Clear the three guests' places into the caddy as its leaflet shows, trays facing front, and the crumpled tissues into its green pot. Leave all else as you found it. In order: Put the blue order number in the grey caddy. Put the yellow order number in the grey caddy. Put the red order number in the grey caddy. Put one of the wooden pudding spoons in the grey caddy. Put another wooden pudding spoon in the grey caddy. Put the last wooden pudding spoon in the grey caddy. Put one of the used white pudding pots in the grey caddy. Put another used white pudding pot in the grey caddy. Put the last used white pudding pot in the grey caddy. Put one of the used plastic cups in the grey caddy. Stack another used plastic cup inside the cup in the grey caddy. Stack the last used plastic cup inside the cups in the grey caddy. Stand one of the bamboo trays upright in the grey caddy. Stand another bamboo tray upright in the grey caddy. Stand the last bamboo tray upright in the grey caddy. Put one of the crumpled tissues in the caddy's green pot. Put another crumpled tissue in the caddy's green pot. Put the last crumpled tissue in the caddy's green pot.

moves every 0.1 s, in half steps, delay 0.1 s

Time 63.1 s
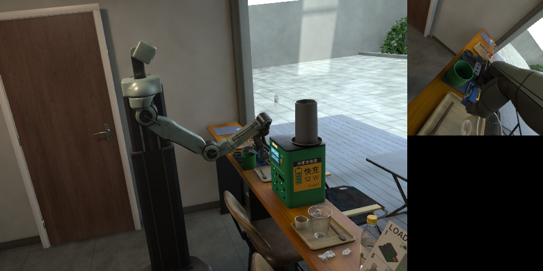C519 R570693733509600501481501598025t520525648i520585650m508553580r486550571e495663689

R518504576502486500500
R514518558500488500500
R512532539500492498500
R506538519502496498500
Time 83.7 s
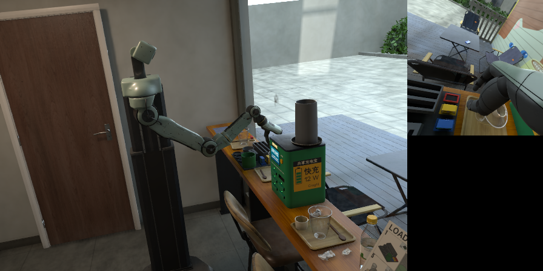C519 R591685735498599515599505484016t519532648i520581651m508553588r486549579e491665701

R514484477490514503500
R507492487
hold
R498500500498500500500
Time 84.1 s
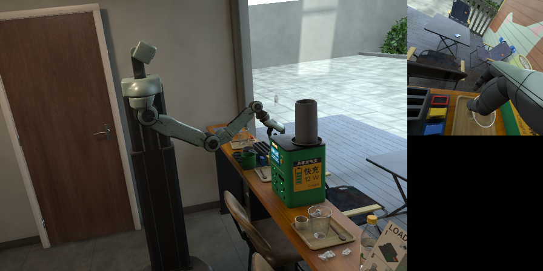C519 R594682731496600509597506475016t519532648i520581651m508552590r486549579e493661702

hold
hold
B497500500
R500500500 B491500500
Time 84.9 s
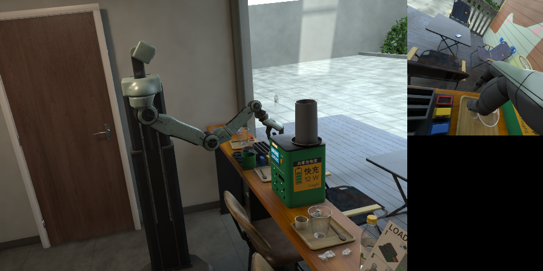C519 R592682739496600508597506475016t519532648i520581651m508553590r486549579e491661712

B463500499
B458500500
B453500500
B449500500
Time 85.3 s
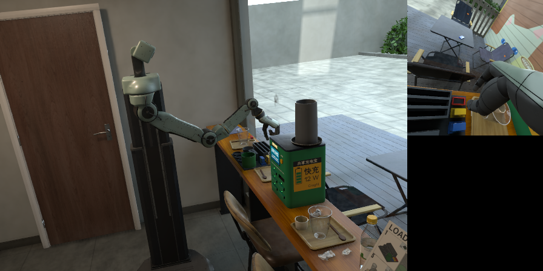C519 R589682755496600509597506475016t519532648i520581651m508553590r486549579e488661730

B446500500
B443500500
B440500500
B439500500
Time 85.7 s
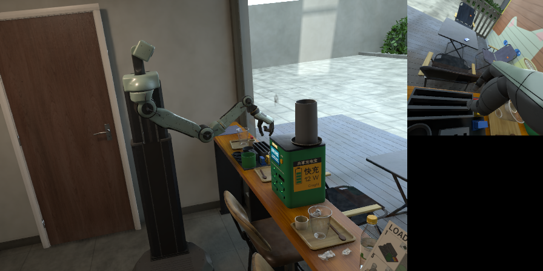C519 R585682780496600508597505475016t519532648i520581651m508553590r486549579e483661755

B438500500
B436500500
B436500500
B437500500
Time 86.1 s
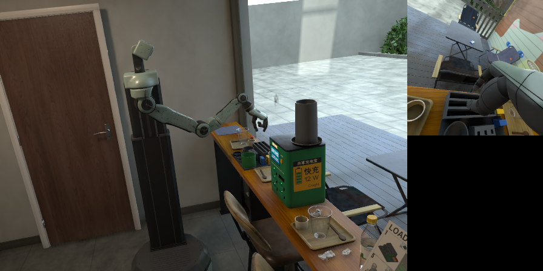C519 R580682811497600508597505475016t519532648i520581651m508553590r486549579e479661783

B438500500
B439500500
B441500500
B444500500
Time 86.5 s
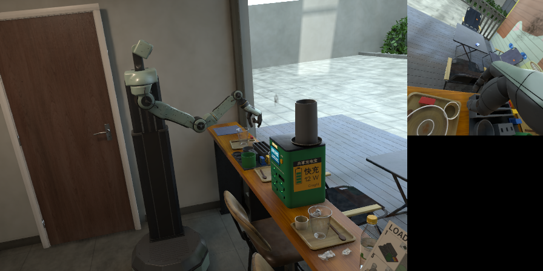C519 R575682838497600508597505475016t519532648i520581651m508553590r486549579e474661810

B447500500
B452500500
B456500500
B460500500
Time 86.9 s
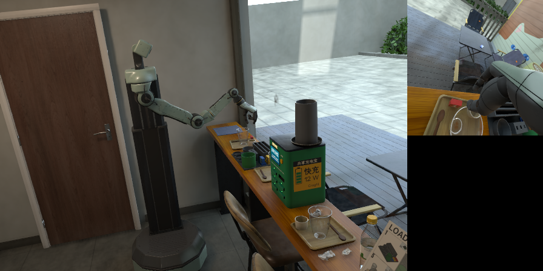C519 R571682858497600508597505475016t519532648i520581651m508553590r486549579e470661831

B465500500
B471500500
B476500500
B482500500
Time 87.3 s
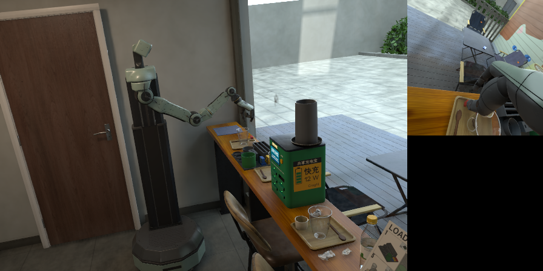C519 R569682873497600508597505475016t519532648i520581651m508553590r486549579e468661845

B488500500
B494500500
hold
hold
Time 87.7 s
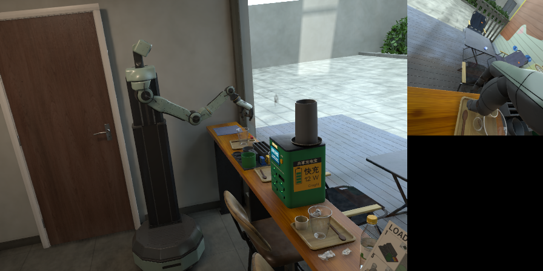C519 R568682877497600508597505475016t519532648i520581651m508553590r486549579e467661848

hold
hold
hold
R500506498494498499500
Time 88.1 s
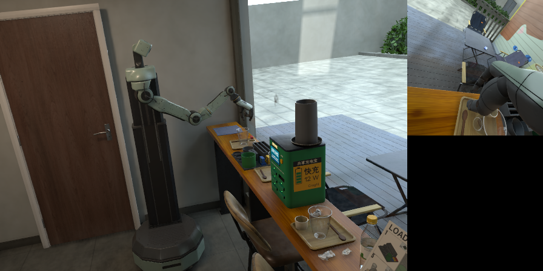C519 R568682876497600508597505475016t519532648i520581651m508553590r486549579e467661848

R503512494486494501500
R505516494480490502500
R505518494476490502500
R505524494470488499500
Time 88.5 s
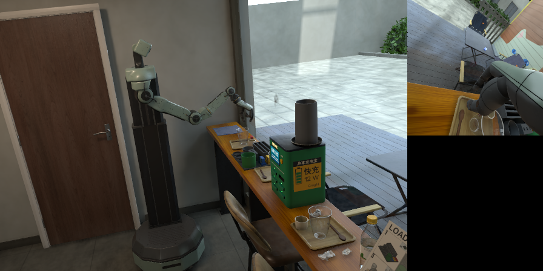C519 R569685874495600494598503481016t519532648i520581651m508553590r486549579e467660850

R507528493466486499500
R505532490464484500500
R505534488462482500500
R507534491462484500500
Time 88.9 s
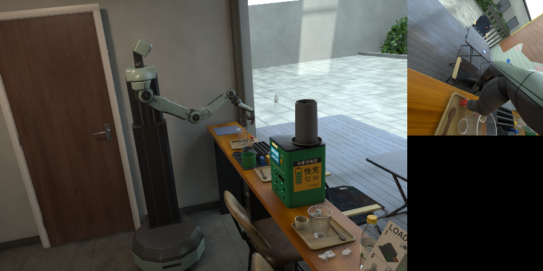C519 R570691872497595470600500491016t519532648i520581651m508553590r486549579e466660854

R507532491466486501500
R505532486470488501500
R502536482476490500500
R500538480486492499500
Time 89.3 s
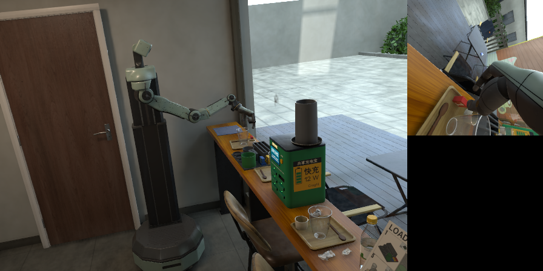C519 R572699867501584445600500502016t519532648i520581651m508553590r486549579e465660856

R500536478494496499500
R502522484
hold
hold
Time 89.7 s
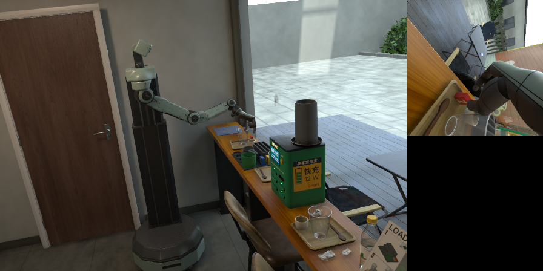C519 R572704864502582443600500504016t519532648i520581651m508553590r486549579e464662855

hold
R499510492
R500524482
R500528478
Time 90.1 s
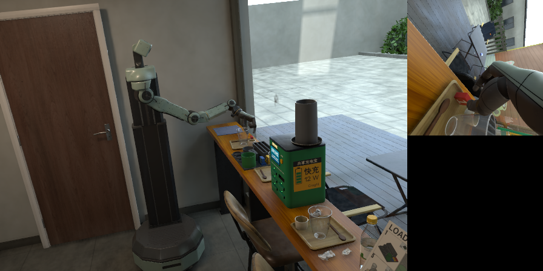C519 R572707862502582443600500504016t519532648i520581651m508553590r486549579e463663854

R500526478
R500522482
R499516488
R499508494
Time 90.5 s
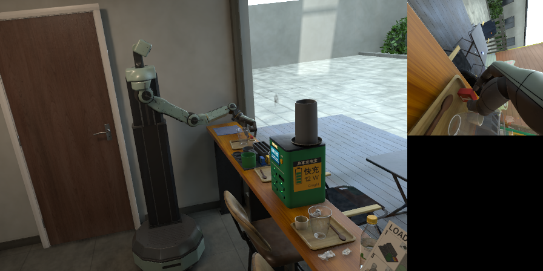C519 R573711858502582443600500504016t519532648i520581651m508553590r486549579e462665851

hold
R500500500498500500500
hold
hold
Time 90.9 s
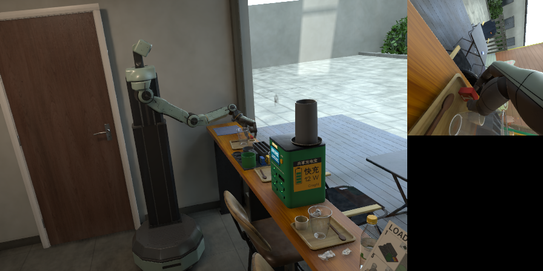C519 R572712858502582442600500504016t519532648i520581651m508553590r486549579e462665852

Rt500501500i500496499
Rt500504500i501493499
Ri500494500
Rt500504500i500496500
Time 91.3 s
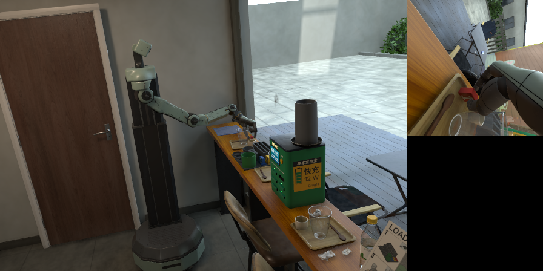C519 R572712858502582442600500504011t520534648i521576650m508553590r486549579e462665852

Rt500504500i500496500
Ri501495500
Rt500499500i500499500
Rt500503499i500497499m500500499
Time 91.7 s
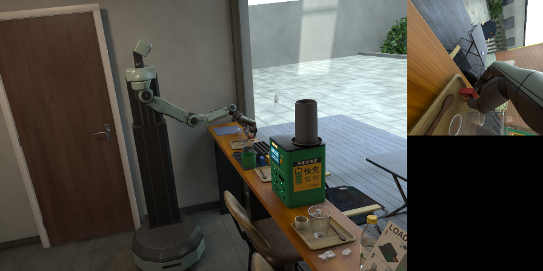C519 R573712858502582442600500504007t520537649i521573651m508553590r486549579e462665852

Rt501508498i501493498m500500496r500500497
Rt501511497i501491497
Rm500500496r500500496
Ri502490497m500500496r500500497
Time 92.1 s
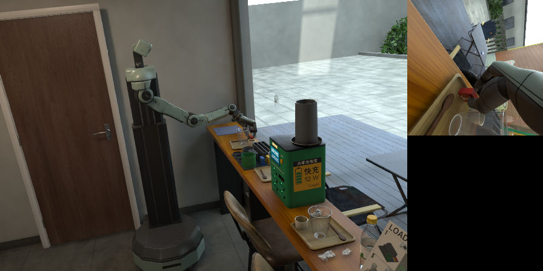C519 R572712858502582442600500504006t520538648i521572650m508553586r486549577e462665852

Rt501510498m500500496r500500497
Rm500500496r500500497
Rm500500496r500501497
R500498502
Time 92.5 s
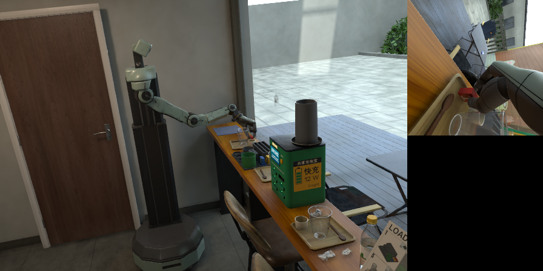C519 R572712858502582442600500504005t520538648i522572650m508553581r486549573e462665852

R499488510t501507498i501492498m500500497r500501497
R498474518i501493498m500500497r500501497
R497460528t501506498m500501497
R499450532i500494498m500501499r500501499
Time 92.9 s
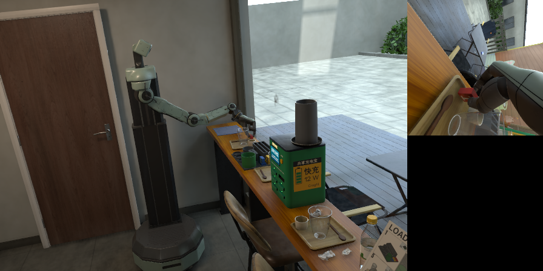C519 R572708861502582442600500504006t520538648i522572650m508553577r486550569e463664854

R504436517500498500500t501505499
R511428491500494500500i500495499m500500501r500500501
R519432454500492498500m500499502
R520446422502492498500
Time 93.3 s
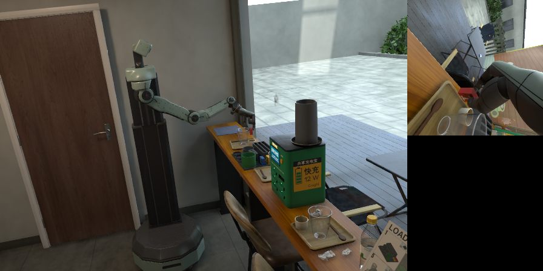C519 R574694862505582442600499507007t520537648i521573650m508554577r486551569e465662853

R516466403502492500500r500500501
R512480397500492500500m500500501
R506494404498492500500
R502498418498494498500
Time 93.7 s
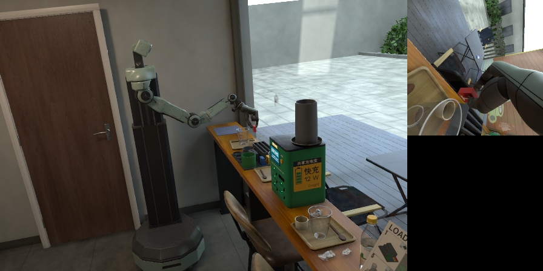C519 R578687838509582443599499514006t520538648i521573650m508553579r486551570e465667841

R498502436
R499500452500498500500
R501500474
hold
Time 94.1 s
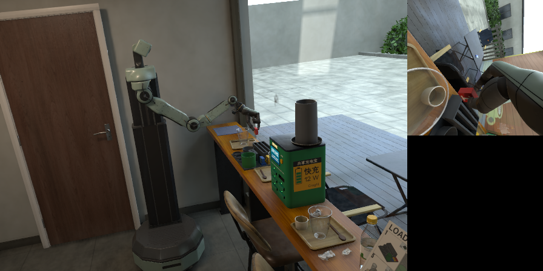C519 R578688827511582444599498516006t520538648i521573650m508553579r486551570e464670835

hold
hold
B501500500
B508500500
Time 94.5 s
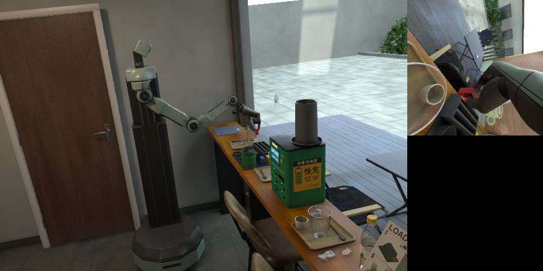C519 R578688828511582444599498516006t520538648i521573650m508553579r486551570e464670835

B521500500
R501500494 B534500500
B543500500
B545500499
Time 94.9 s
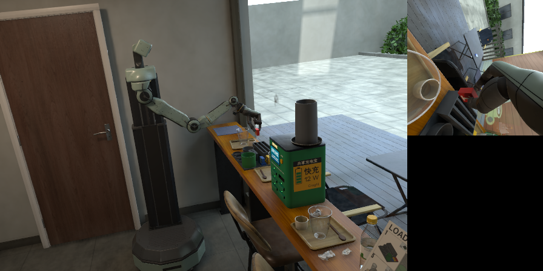C519 R580688814511582443599498516006t520538648i521573650m508553579r486551570e466670821

B542500499
B533500500
B520500500
hold
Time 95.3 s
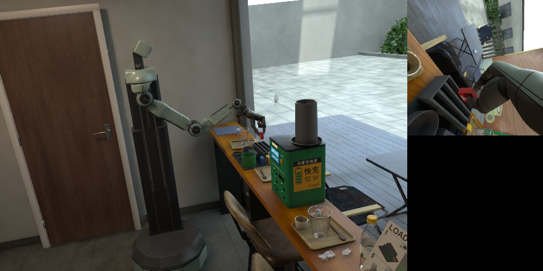C519 R583688799511582444599498516006t520538648i521573650m508553579r486551570e469670807

hold
hold
hold
hold
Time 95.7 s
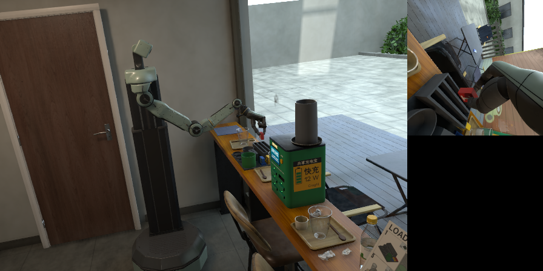C519 R583687800511582443599498516006t520538648i521573650m508553579r486551570e469670807

hold
hold
hold
R504502480
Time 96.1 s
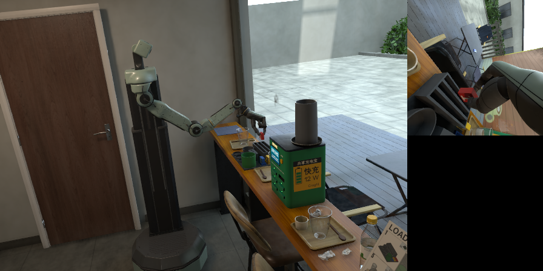C519 R583688799511582443599498516006t520538648i521573650m508553579r486551570e469670807

R510504455
R514506435
R517506425
R521508414500498502500
